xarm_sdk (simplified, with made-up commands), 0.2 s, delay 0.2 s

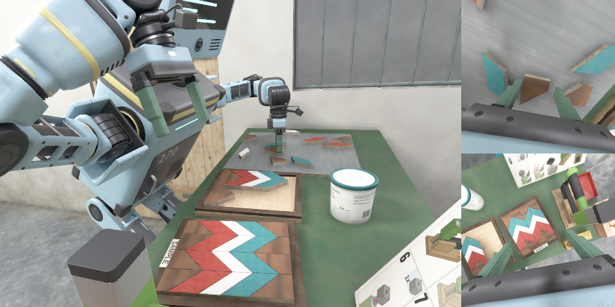R 399 -332 331, 33 -8 -94, -1 -100 8, 110. L 372 333 49, 0 0 -100, 33 -94 0, 65. Base. Camera 670 -705 444, -42 83 -36, 90 42 -7
right.set_servo_cartesian([399.3, -331.8, 330.9, 175.2, -19.2, 1.0])
right.set_gripper_position(850)
left.set_servo_cartesian([372.4, 333.0, 49.2, -180.0, 0.1, 19.4])
left.set_gripper_position(506)
base.move(0.0, 0.0, 0.0)

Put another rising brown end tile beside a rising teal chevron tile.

left.set_servo_cartesian([369.9, 335.5, 42.1, -180.0, 0.1, 19.4])
base.move(-0.2, -0.1, 0.0)
